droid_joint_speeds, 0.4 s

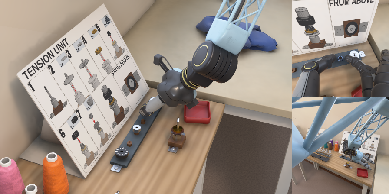R joints 51 56 45 127 40 -48 39, 704 -178 39, 59 -28 -76, -43 -90 0, 25, tips 0 -25 176, 30 120 161, 0 24 178, -30 118 162. Torso joints 480. Camera 532 808 778, 15 -80 -58, -98 -20 2

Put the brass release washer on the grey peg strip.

[0.02, -0.16, 0.04, 0.03, 0.13, 0.09, -0.04, 0.83, 0.000, 0.000, 0.000, 0.000, 0.000, 0.000, 0.000, 0.000, 0.000, 0.000, 0.009, -0.008, 0.000]
